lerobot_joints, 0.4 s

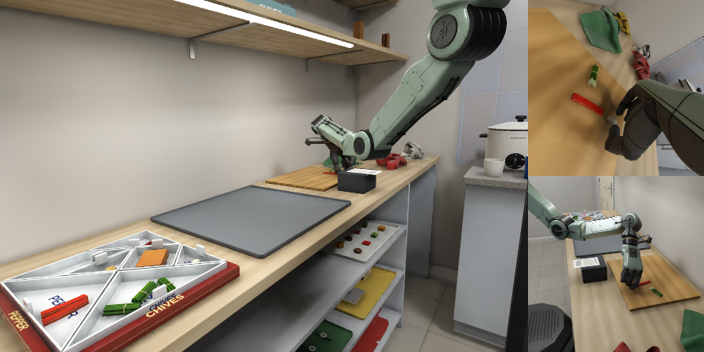R joints 31 43 63 -39 -96 51, 582 -453 24, -25 2 -97, -7 -100 0, 12, tips 22 34 129, 23 79 130, 8 52 89, -13 48 80. Torso joints 578. Base. Camera -56 850 333, 64 -74 -21, -76 -64 -4
{"j1.pos": 31.2, "j2.pos": 42.5, "j3.pos": 62.5, "j4.pos": -39.2, "j5.pos": -96.1, "j6.pos": 50.8, "grip.pos": 11, "thumb_x.pos": 22.0, "thumb_y.pos": 34.2, "thumb_z.pos": 128.7, "index_x.pos": 23.3, "index_y.pos": 79.0, "index_z.pos": 130.5, "middle_x.pos": 8.1, "middle_y.pos": 51.9, "middle_z.pos": 89.1, "ring_x.pos": -13.2, "ring_y.pos": 48.0, "ring_z.pos": 79.6, "t1.pos": 578.1, "forward.pos": 0.0, "left.pos": 0.0, "turn_left.pos": 0.0}

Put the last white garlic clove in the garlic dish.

{"j1.pos": 31.1, "j2.pos": 43.1, "j3.pos": 59.2, "j4.pos": -39.1, "j5.pos": -94.9, "j6.pos": 53.7, "grip.pos": 12, "thumb_x.pos": 22.1, "thumb_y.pos": 32.6, "thumb_z.pos": 128.8, "index_x.pos": 23.3, "index_y.pos": 79.6, "index_z.pos": 130.5, "middle_x.pos": 8.1, "middle_y.pos": 52.7, "middle_z.pos": 88.3, "ring_x.pos": -13.2, "ring_y.pos": 48.0, "ring_z.pos": 79.7, "t1.pos": 578.0, "forward.pos": 0.0, "left.pos": 0.0, "turn_left.pos": 0.0}
